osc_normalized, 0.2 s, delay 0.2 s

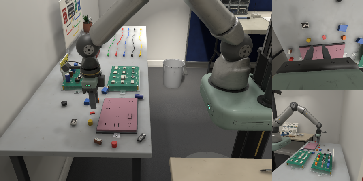R 583 157 69, -1 0 -100, 0 -100 0, 29. Base. Camera 409 906 559, 2 -87 -50, -100 -2 0

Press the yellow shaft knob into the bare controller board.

[0.021, 0.041, -0.033, 0.000, 0.000, 0.000, 0.47, 0.000, 0.000, 0.000]
